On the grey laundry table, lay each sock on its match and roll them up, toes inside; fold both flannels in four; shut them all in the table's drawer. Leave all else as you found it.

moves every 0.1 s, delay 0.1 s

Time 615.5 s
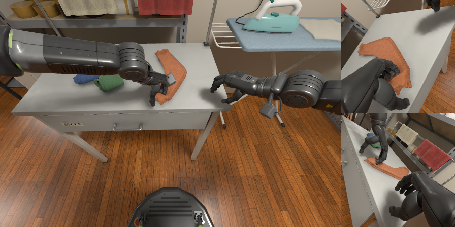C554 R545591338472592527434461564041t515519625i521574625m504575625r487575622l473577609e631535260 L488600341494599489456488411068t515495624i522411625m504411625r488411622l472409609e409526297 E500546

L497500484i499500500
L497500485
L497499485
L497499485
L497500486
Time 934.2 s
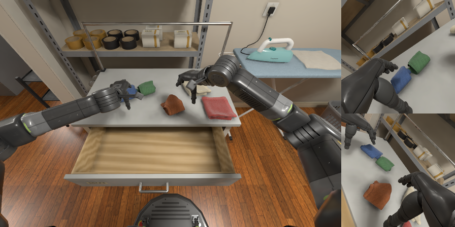C550 R516599365490599514445483582096t516488623i521604625m504606625r487607621l472604603e599580299 L448611372499594534512534407096t515512623i521396625m504393625r487393621l472396602e387572286 E500549

R496509496500503501500 L489492525493491501500
R496507496500502501500 L489492522493492501500
R497507497501502500500 L491494518494494500500
R498503498 L494495511497496500500
R499501498500501500500 L498497504499498500500
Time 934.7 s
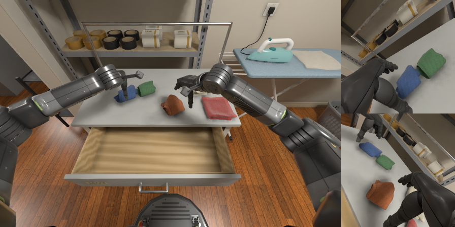C550 R514604363490598515449482584096t516488623i521604625m504606625r487607621l472604603e597583298 L442609384494598521526522406096t515512623i521396625m504393625r487393621l472396602e394568294 E500549

hold
R501499499
hold
hold
hold
hold
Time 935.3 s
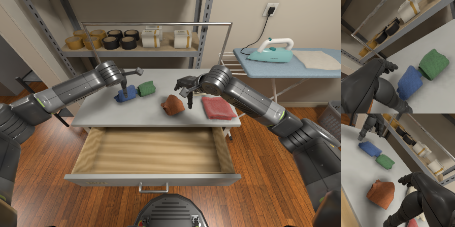C550 R514604363491598515450483585096t516488623i521604625m504606625r487607621l472604603e597583298 L441608385494598520527521406096t515512623i521396625m504393625r487393621l472396602e395568295 E500549

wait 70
Lt500502500i500496499
Lt500507497i500490495m500496497r500498500
Lt500515492i500484491m500489493r500492496l499495497
Lt502519487i500481487m500481487r500484490l499491494
Lt501517487i500483487m500481487r501482487l498484486
Lt502510491i500490491m500488490r501489491l498484485
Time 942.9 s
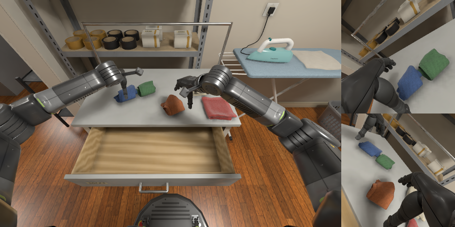C550 R514604363491598515450483585096t516488623i521604625m504606625r487607621l472604603e597583298 L441608385494598520527521406096t515527615i521380616m504382618r487384617l471391599e395568295 E500549

Lt499504496r500493494
Lt498501498r500495496
Lt499500499l500497496
hold
Li500501501r500502501l500500501
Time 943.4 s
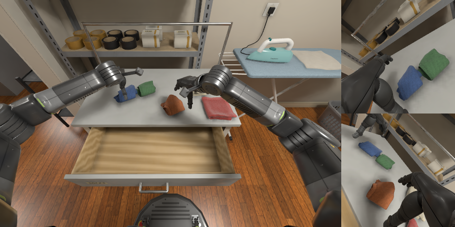C550 R514604363491598515450483585096t516488623i521604625m504606625r487607621l472604603e597583298 L441608385494598520527521406096t515536606i521370607m504370608r488369605l470376585e395568295 E500549

L500500502t500495506i500507506m500506506r500508506l502505506
L499501507499499500500t500489510i500512510m500511510r500512509l501505505
L497503512497499499500t500494506i500502501m501500500r500504503l501503503
R501500500 L496504515496498499500t500488506i500506502m500503500r500503503l501503503
L496506517496498499500t500500499i500504502m500505503r500502502
L495507518497498499500t500501499i500502503m500504504l500503503
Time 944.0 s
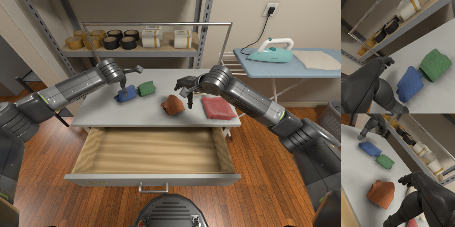C550 R514604363491598515450483585096t516488623i521604625m504606625r487607621l472604603e597583298 L440610389495598517529517406096t515526615i521378613m504375613r488378612l471381591e397568297 E500549

L495508518496498498500i500500502m500503504r500502501l500502502
L495509517496498498500t500501500i500501501
L496511515495498499500t500499501
L496512514496498499500t500498501m500501500
L497513512496497499500t500494502i500505502m500503500
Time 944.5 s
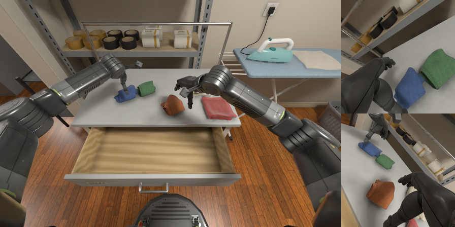C550 R514605363491598515450483585096t516488623i521604625m504606625r487607621l472604603e597583298 L438615397497600509532510406096t515526615i521382616m504381618r488381614l472385594e405568302 E500549

L497514509496497498500t500499501i500500501m500501500
L498516506496498499500i500499500m500499500
L498516504e511502504
L499517503499500500500
L499517503
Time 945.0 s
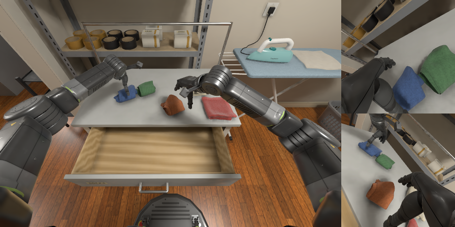C550 R514605363491598515450483585096t516488623i521604625m504606625r487607621l472604603e597583298 L436622402499600502536502407096t515524616i521382617m504382618r488381614l472385594e412570305 E500549

R500499499 L499517502499500499500
L499516501
L500515500
L500514499499499500500
L500509499
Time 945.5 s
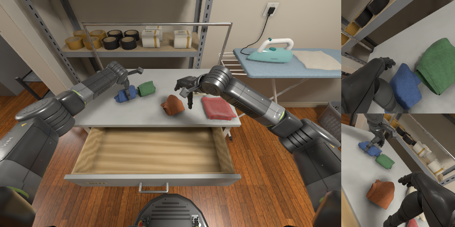C550 R514605363491598515450483585096t516488623i521604625m504606625r487607621l472604603e597584298 L436631403500600501536501407096t515524616i521382617m504381618r488381614l472385594e415573306 E500549

hold
L500500499
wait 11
L500500499t500496503i500506504m500506504r500505503l500505504
L500501499t500489506i500512507m500511507r500510507l500510508
L500503499t500488506i500513507m500513506r500512507l500511508
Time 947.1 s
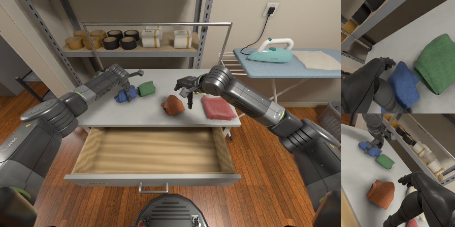C550 R514605363491598515450483585096t516488623i521604625m504606625r487607621l472604603e597584298 L436634403500600500536500407096t515523617i521383618m504383619r488382615l472386595e417574306 E500549

L500503499i500514504m500513503r500512504l500509506
Lt500491503i500512502m500512501r500513501l501510505
Lt500490501i500509500m500511500r500512500l501509504
Lt500492501i500510500m500512500r500512500l500507503
Li500512500m500512500r500512500l500501501
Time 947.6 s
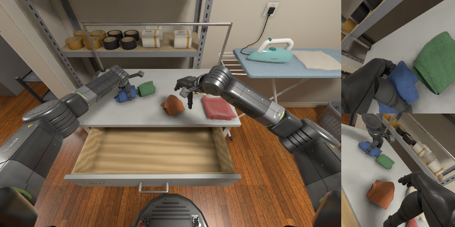C550 R514605363491598515450483585096t516488623i521604625m504606625r487607621l472604603e597583298 L436635403500600500536500407088t515507624i521405625m504403625r488403621l473403606e417575306 E500549

Lt500494500i500513500m500512500r500512500l500503502
Lt500489500i500505500m500505500r500505500l500509502
Lt500488500i500505500m500505500r500505500l500509502
Lt500488500l500507501
Lt500498500i500504500r500508500l500508500
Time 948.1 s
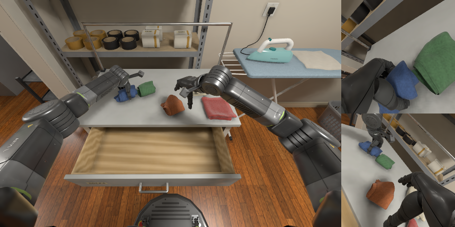C550 R514605363491598515450483585096t516488623i521604625m504606625r487607621l472604603e597583298 L436635403500600500536500407061t515494624i521418625m504418625r488417622l472413609e417575306 E500549

Lt500494500i500506500m500504500r500508500l500510500
Lt500490499i500509499m500506499r500507500l500508500
Li500508499r500505500l500505500
Lt500493499i500506499m500505499r500506500l500505500
Lt500497500i500504500m500504500r500506500l500506500
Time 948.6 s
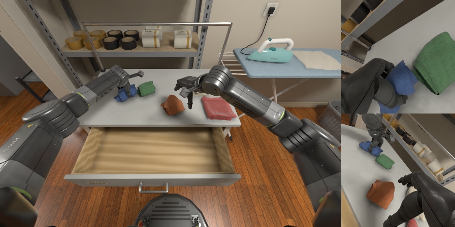C550 R514605363491598515450483585096t516488623i521604625m504606625r487607621l472604603e597583298 L436635403500600500536500407040t515482624i521428625m504425624r488427622l472425609e417574306 E500549

Lt500500501m500504500r500505500l500505500
Lm500503501r500504500l500504500
Li500502500r500504500l500504500
Lm500502501
Li500502500m500502500r500503500l500503500
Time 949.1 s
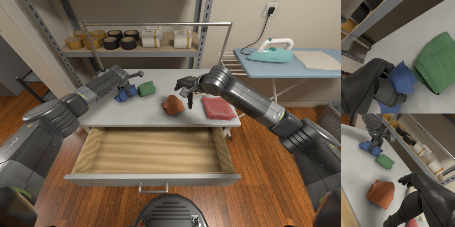C550 R514605363491598515450483585096t516488623i521604625m504606625r487607621l472604603e597583298 L436635403500600500536500407035t515481625i521432625m504430625r488435622l472433609e417574306 E500549

Lm500502500
Lm500502500r500502500l500502500
Lt500498500i500502501
Lr500502500l500501500
Li500502500m500501500l500502500
Lt500497500i500503500m500502500r500503500
Lm500502500l500502500
Lm500502500
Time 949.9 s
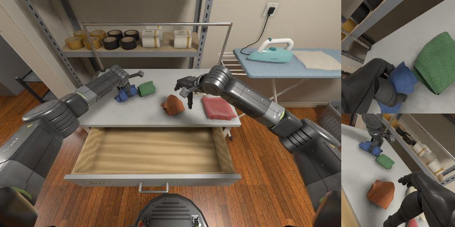C550 R514605363491598515450483585096t516488623i521604625m504606625r487607621l472604603e597583298 L436635403500600500536500407030t515480625i521435626m504435625r488440622l472438609e417574306 E500549

Lt500497500i500503500m500502500r500502500l501502500
Lt500496499i500503499m500502500r500503500
Li500503499m500502500l500502500
Lm500502500l500502500
Li500502500
hold
Li501500500m500499500r500499500l500498500
Lt500501500i500495500m500494500r499492500l499492500
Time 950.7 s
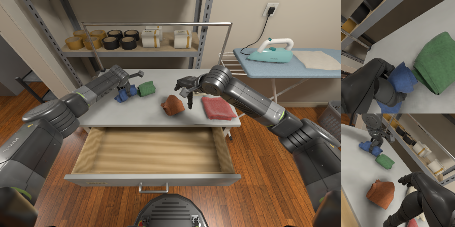C550 R514605363491598515450483585096t516488623i521604625m504606625r487607621l472604603e597583298 L436635403500600500536500407024t515477624i521438626m504438625r488443622l473442609e417574306 E500549

Lt500502500i500490500m500489500r500489499l500489500
Lt500502500i500490500m500490500r500486499l500488500
Ll501490500
Lr500494500l500493500
hold
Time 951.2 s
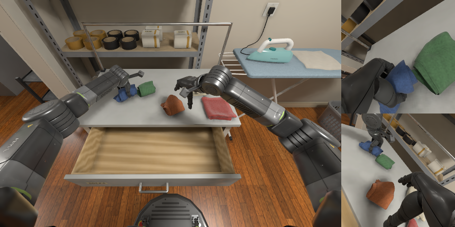C550 R514605363491598515450483585096t516488623i521604625m504606625r487607621l472604603e597583298 L436635403500600500536500407038t515480624i521427626m504427625r488428621l472428610e417574306 E500549

hold
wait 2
L500496499
L500493499
L500490499
L500488498
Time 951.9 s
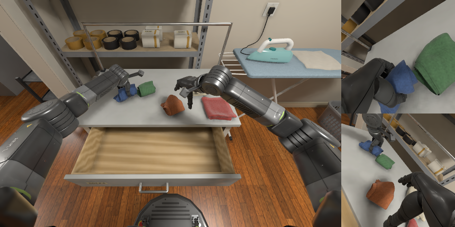C550 R514605363491598515450483585096t516488623i521604625m504606625r487607621l472604603e597583298 L436634403500600500536500407039t515480624i521426626m504426625r488426621l472424609e417574306 E500549

L500487498
L500485498
L500484497
L499483497501501500500
L499484496
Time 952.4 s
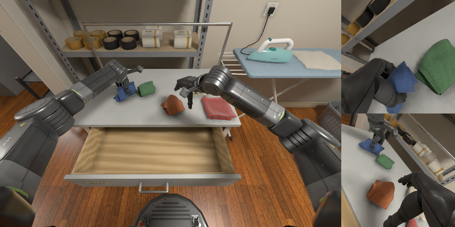C550 R514605363491598515450483585096t516488623i521604625m504606625r487607621l472604603e597583298 L436628403500600500536500407039t515480624i521426626m504426625r488426621l472424609e415572306 E500549

L499484495501501501500
L499484494501501501500e490492498
L498484494
L498484493501501500500
L498485492
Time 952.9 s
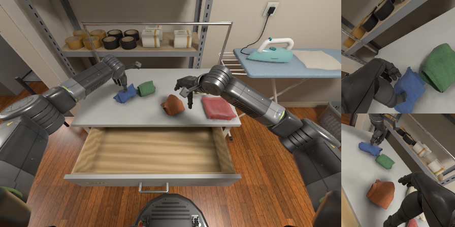C550 R514604363491598515450483585096t516488623i521604625m504606625r487607621l472604603e597583298 L435621401499600502535502406039t515480624i521426626m504426625r488426621l472424609e410569305 E500549

L498486492501501500500
L498487492
L499488493501501500500
L499490494
L499493495500501500500
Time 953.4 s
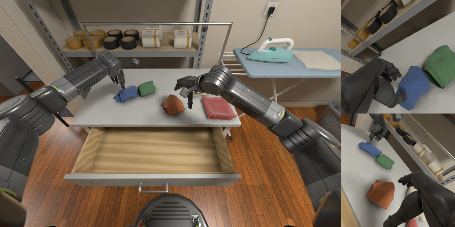C550 R514604363491598515450483585096t516488623i521604625m504606625r487607621l472604603e597583298 L434615398499600503533504406039t515480624i521426626m504426625r488426621l472424609e405567303 E500549

hold
hold
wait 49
L501500500t500502501i500498500m500498500r500498500l500498500
L501501501500499500500t500508501i500493500m500492500r500492500l500493500
L501502502500498500500t500513500i500487500m500487500r500487500l500487500
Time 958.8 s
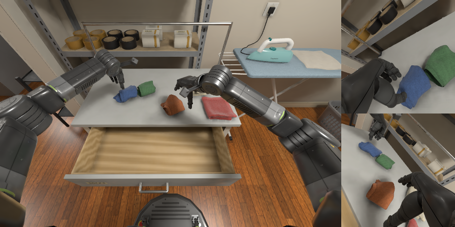C550 R514604363491598515450483585096t516488623i521604625m504606625r487607621l472604603e597583298 L434614397499600503533503406040t515480624i521426626m504426626r488426621l472424609e404567302 E500549

L502503502500498500500t500516500i500484500m500484500r500484500l500485498
L502504503499497500500t500517500i500483500m500483500r500485500l500487496
L503504503t500517499i500485500m500483500r500484500l501491496
L502504503499497500500t501517496i500484496m500483498r500483498l500487493
L503504503500497500500t501513496i500488496m500487497r500486497l500489494
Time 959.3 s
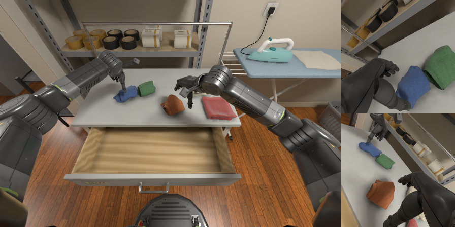C550 R514604363491598515450483585096t516488623i521604625m504606625r487607621l472604603e597583298 L434616399499600502536502407088t515504625i521401626m504402626r487402622l472404607e407567304 E500549

L502505503500497500500
L502505504500497500500
L502505504499497499500t500501499i500499499l499497498
L502504503
L502504503499498500500
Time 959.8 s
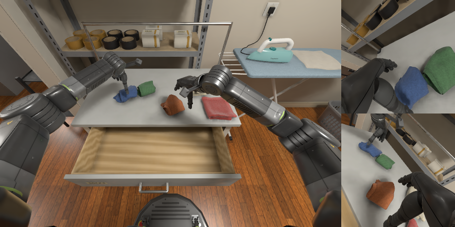C550 R514604363491598515450483585096t516488623i521604625m504606625r487607621l472604603e597583298 L435619401499600501541501409096t516517621i521390622m504389623r487389619l472393600e411568306 E500549

L502503502500498500500l500498499
L502503502500498500500
L501502501500498500500
L501505501
L500507500
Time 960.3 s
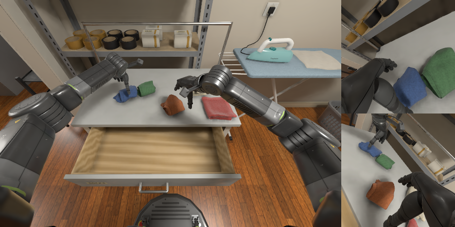C550 R514604363491598515450483585096t516488623i521604625m504606625r487607621l472604603e597583298 L436621402500600500544500410096t515517620i521389621m504389623r487388619l472391599e414569307 E500549

L500511499
L500513498
L500515499
L500514499
L501514499
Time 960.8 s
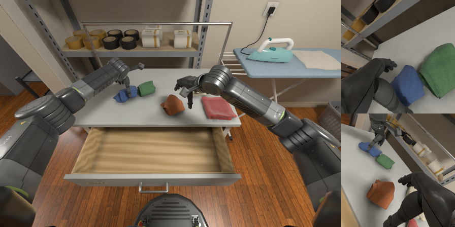C550 R514604363491598515450483585096t516488623i521604625m504606625r487607621l472604603e597583298 L436627402500600500544500410096t515517620i521389621m504389623r487388619l472391599e416571307 E500549

L501514499
L500512499
L500509499
L500505498
hold
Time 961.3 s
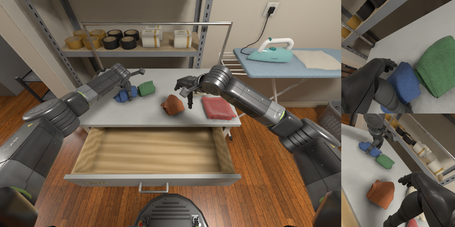C550 R514604363491598515450483585096t516488623i521604625m504606625r487607621l472604603e597583298 L436634403500600500544500410096t515517620i521389621m504389623r487388619l472391599e418574307 E500549

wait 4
L500498499
hold
hold
L500498499
Lt500496502i500503502m500505502r500504502l500507504
L500499499i500504502m500506502l500507505
L500500499t500496502i500505503m500505502r500504502l500505503
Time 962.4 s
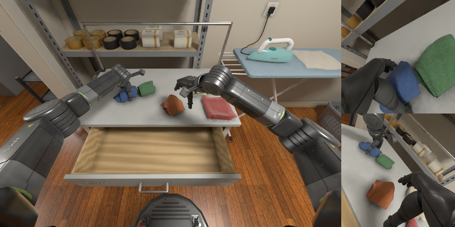C550 R514604363491598515450483585096t516488623i521604625m504606625r487607621l472604603e597583298 L436634402500600500544500410096t515515621i521391622m504391624r487391620l472395601e418574306 E500549

L500501499t500497502i500504502m500504501r500504501l500501501
Lt500497501i500504501m500505500r500504501
L500500499t500496501i500504501m500505500r500506500l500501500
Lt500494501m500505500r500505500l500502501
Lt500493501i500507500m500505500r500505500
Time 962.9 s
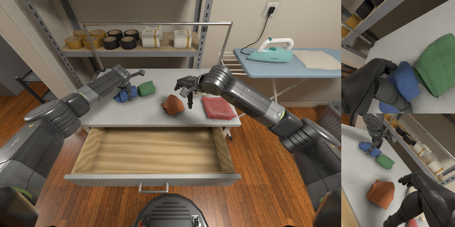C550 R514604363491598515450483585096t516488623i521604625m504606625r487607621l472604603e597583298 L436635402500600500544500410096t515510623i521397625m504399625r488398621l472398603e418575306 E500549

Lm500505500r500506500l500499500
Li500506500m500505500
Li500506500m500505500r500505500
Li500507500m500505500r500506500l500503502
Lt499499499i500506500m500505500
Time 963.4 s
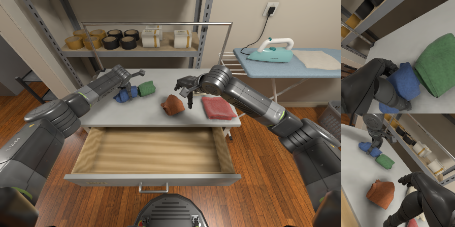C550 R514604363491598515450483585096t516488623i521604625m504606625r487607621l472604603e597583298 L436635402500600500544500410080t516503625i521408625m504407625r488406621l472398603e418575306 E500549

Lt499496499i500507500m500505500r500505500l500503502
Lt500495500i500506500m500505500r500505500l500502501
Lt500495500i500506500m500505500r500505500l501503502
Lt500494500i500506500m500505500r500505500l500505502
Lt500494500i500506500m500505500r500505500
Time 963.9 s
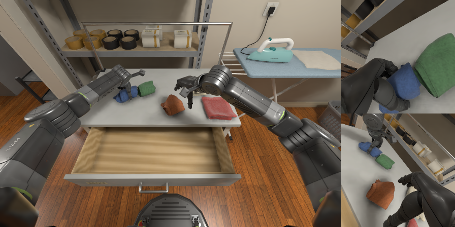C550 R514604363491598515450483585096t516488623i521604625m504606625r487607621l472604603e597583298 L436635402500600500544500410066t515498624i521417625m504415625r488415621l472404606e418575306 E500549

Lt500494500i500505500m500505500r500505500l500502501
Lt500494500i500505500m500505500r500505500l500505502
Lt500495500i500505500m500505500r500505500l501510502
Lt500495500i500504500m500505500r500505500l500504501
Lt500495500i500504500m500505500r500505500l500504500
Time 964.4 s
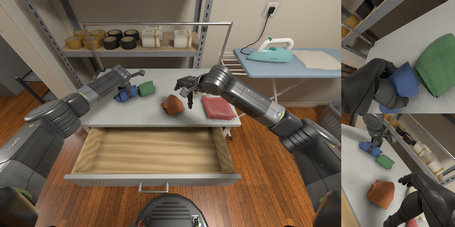C550 R514604363491598515450483585096t516488623i521604625m504606625r487607621l472604603e597583298 L436635402500600500544500410050t515489624i521425625m504423625r488423621l473414610e418575306 E500549

Lt500495500i500504500m500505500r500505500l500504500
Lt500495500i500504500m500505500r500505500
Lt500495500i500504500m500505500r500505500l500504500
Lt500495500i500504500m500505500r500505500l500504500
Lt500495500i500504500m500505500r500505500
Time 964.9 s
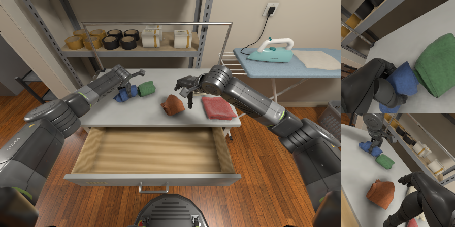C550 R514604363491598515450483585096t516488623i521604625m504606625r487607621l472604603e597583298 L436635402500600500544500410037t515483624i521431625m504431625r488431621l473419610e418575307 E500549

Lt500495500i500505500m500505500r500505500l500504500
Lt500495500i500505500m500505500r500505500
Lt500495500i500505500m500505500r500505500l500503500
Lt500494500i500506500m500505500r500505500l500504500
Lt500494500i500506500m500506500r500505500
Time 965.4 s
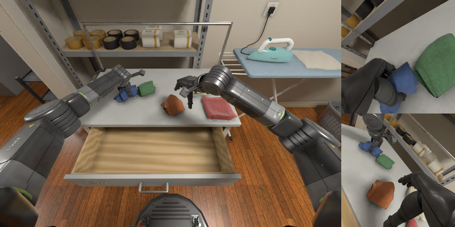C550 R514604363491598515450483585096t516488623i521604625m504606625r487607621l472604603e597583298 L436635402500600500544500410025t515478625i521436626m504438626r488438622l472425610e418575307 E500549

Lt501494500i500507500m500506500r500505500l500504500
Lt501493499i500507499m500506499r500505500l500504500
Lt501492499i500508499m500507499r500505500l500505500
Lt500497499i499508499m500507499r500506500l500505500
Li499508499m500507499r500506500l500506500
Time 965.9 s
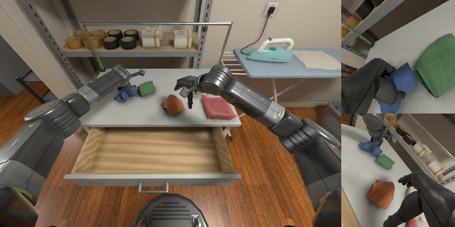C550 R514604363491598515450483585096t516488623i521604625m504606625r487607621l472604603e597583298 L436635403500600500544500410015t514474625i522443627m504445626r488446622l472432610e418575307 E500549

Li499503499m500507499r500506499l500506500
Lt501492499i500505498m500502498l500508500
Lt502486498i500507498m500503498l500512500
Lt502482496i499509497m500504497r500502500l501512500
Lt502483496i499509497
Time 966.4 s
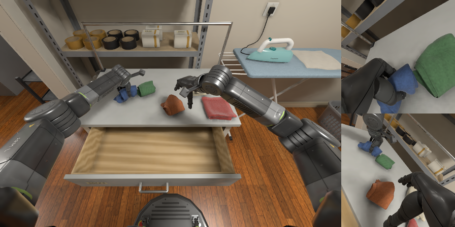C550 R514604363491598515450483585096t516488623i521604625m504606625r487607621l472604603e597583298 L436635403500600500544500410013t514475625i522446626m504448626r487452622l472445610e418575307 E500549

Lt502482495i499510496m500506497l501504499
L500498499t503479494i499512495
L500497499t503478494m501507497
hold
L500496499i499512496e500495501
L500494499t503478494i499513496
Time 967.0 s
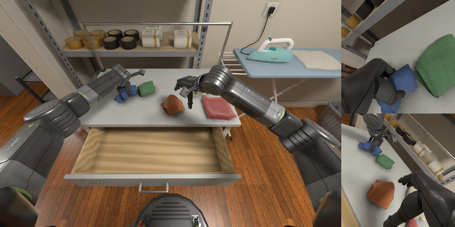C550 R514604363491598515450483585096t516488623i521604625m504606625r487607621l472604603e597583298 L436634403500600500544500410010t514473625i521447626m504448626r487452622l473451609e418575307 E500549

L500491499m501508496
L499490498i498514495
L499487498t503477494
L499486498m500508497
L499485498
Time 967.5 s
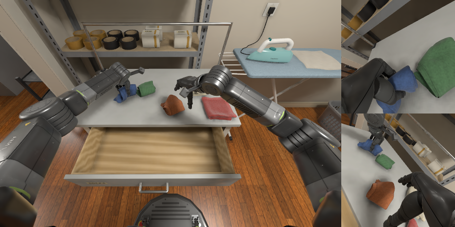C550 R514605363491598515450483585096t516488623i521604625m504606625r487607621l472604603e597583298 L436631402500600500544500410010t513474625i520448626m505449626r487452622l473451609e416572307 E500549

L499484497500501500500t503476493i500513495m500508496
L499484496m500509496
L498484495501502500500
L498484494501502500500
L498484493501502501500t503475493
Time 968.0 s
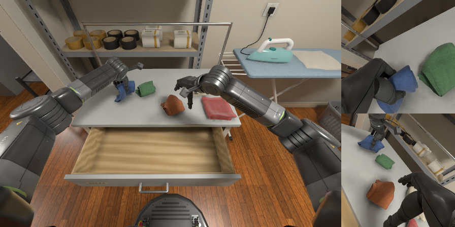C550 R514605363491598515450483585096t516488623i521604625m504606625r487607621l472604603e597583298 L435624401500600500543501410010t514474625i522448626m503449627r487452622l473451609e413570306 E500549

L498485492501502501500
L498485492501502500500
L497487491501502500500
L498487491501502500500
L497489491
